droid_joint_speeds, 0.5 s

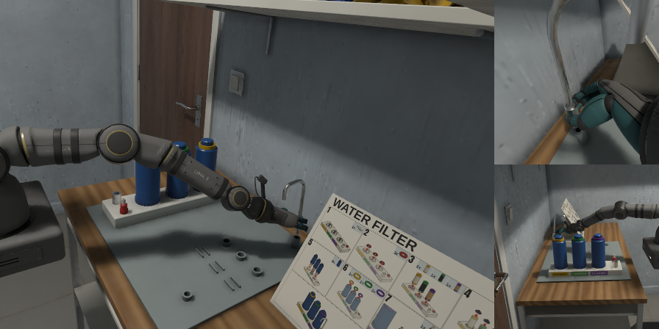R joints 13 79 -28 46 -6 -7 106, 742 -293 104, 85 16 -49, 19 -98 -1, 15, tips 13 26 104, 20 53 105, 5 54 105. Torso joints 573. Base. Camera 66 -805 608, 61 69 -39, 78 -62 12

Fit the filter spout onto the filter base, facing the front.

[0.43, -0.90, 0.54, 1.26, -1.12, -0.79, 0.13, 0.99, 0.000, 0.000, 0.000, 0.000, 0.000, 0.000, 0.000, 0.000, 0.000, -0.001, 0.000, 0.000, 0.000]
